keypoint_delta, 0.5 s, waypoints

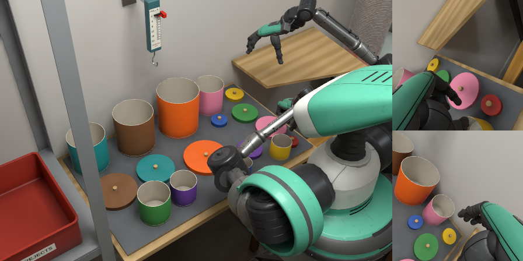R 250 787 1217, 1 100 -1, -84 1 55, 96, tips 15 -12 123, 21 106 124, 4 106 125, -13 107 122, -28 104 102. L 352 987 1096, -4 100 -1, 16 0 -99, 11, tips 15 -29 124, 15 -66 126, 6 -44 74, -10 -40 66, -21 -39 60. Base. Camera 1111, 2 68 73, 100 -3 0

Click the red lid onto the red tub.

R500500500t500500500i500500500m500500500r500500500l500500500 L523562523510500498509500507t500500500i500500500m500500500r500500500l500500500 B500500500
